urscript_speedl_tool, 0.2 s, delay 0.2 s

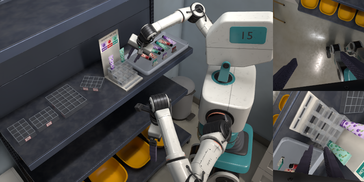R -65 957 1240, -35 87 35, -85 -45 26, 31. L 49 973 665, 0 100 0, 33 0 94, 128. Base. Camera 2079, -3 70 71, 100 4 0

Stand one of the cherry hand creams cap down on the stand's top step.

speedl(in_tool([-0.162, 0.037, 0.078, 0.62, -0.18, 2.05]), a=5) # right
rq_move(193) # right
speedl(in_tool([0.000, 0.000, 0.000, 0.00, 0.00, 0.00]), a=5) # left
rq_move(0) # left
set_base([0.000, 0.000, 0.00])
